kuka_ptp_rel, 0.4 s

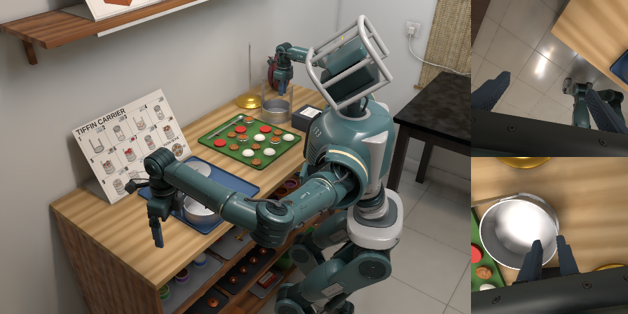R joints 109 80 -114 56 -84 87 -8, 384 -673 105, 0 1 -100, -28 -96 -1, 22. L joints 131 69 -118 87 -77 101 16, 443 451 242, 1 1 -100, 0 -100 -1, 110. Torso joints 326. Base. Camera -2 1194 1050, 26 -78 -57, -95 -30 -3

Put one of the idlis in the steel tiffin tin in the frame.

R: PTP_REL {A1 0.16, A2 2.29, A3 3.14, A4 17.10, A5 2.23, A6 3.31, A7 33.82}
R: GRIP(67.0)
